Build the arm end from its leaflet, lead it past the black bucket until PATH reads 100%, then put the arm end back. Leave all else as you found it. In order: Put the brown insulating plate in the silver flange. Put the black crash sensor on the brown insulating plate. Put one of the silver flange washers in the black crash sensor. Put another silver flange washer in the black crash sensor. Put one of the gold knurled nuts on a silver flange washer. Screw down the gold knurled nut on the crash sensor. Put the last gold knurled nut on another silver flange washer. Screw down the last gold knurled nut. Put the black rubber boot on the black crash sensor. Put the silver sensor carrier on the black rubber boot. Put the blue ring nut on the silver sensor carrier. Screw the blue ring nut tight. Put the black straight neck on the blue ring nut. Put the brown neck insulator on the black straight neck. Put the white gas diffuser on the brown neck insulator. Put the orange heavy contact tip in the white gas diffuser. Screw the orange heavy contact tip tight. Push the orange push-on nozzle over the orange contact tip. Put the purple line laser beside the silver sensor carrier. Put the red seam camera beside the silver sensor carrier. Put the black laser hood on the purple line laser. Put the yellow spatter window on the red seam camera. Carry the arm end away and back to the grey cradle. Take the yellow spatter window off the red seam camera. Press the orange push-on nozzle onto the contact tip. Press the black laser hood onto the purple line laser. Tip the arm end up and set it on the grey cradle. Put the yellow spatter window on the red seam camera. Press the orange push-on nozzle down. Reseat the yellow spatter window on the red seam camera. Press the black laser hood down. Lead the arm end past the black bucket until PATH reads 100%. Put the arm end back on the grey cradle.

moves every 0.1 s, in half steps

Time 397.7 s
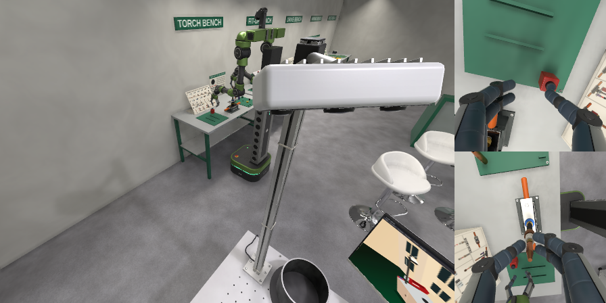C536 R521689863501600500577499437009t500486646i512511647m488513647e611665829 L462734824501600500414500552047t500532646i512468646m488469646e533665749

R502500497501536503500t500505500i500494500m500494500
R506500495500592500500t500505500m500494500
R506498492500634500500t500505500i500495500m500499499
R503498492500652500500t500504498i500498498m500496498
R500498493502634501500t500510495i500495497m500492496
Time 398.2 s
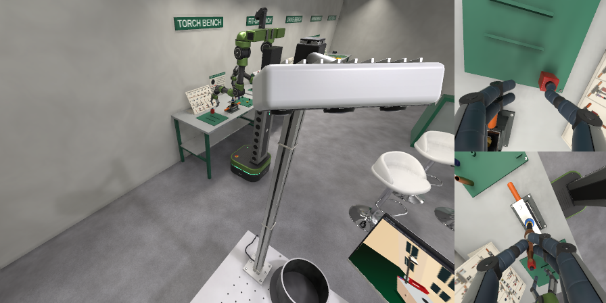C536 R521690863500600499536499407001t500489646i512505647m488510647e606665831 L462734824501600500414500552047t500532646i512468646m488469646e533665749

R499498494503604499500t500514492i500491495m500486494
R501496496503566499500t500514493i500491496
Rt500510495i500495497m500489495
Rt500503499i500501500m500496499
Rt500498500i500504501m500501500
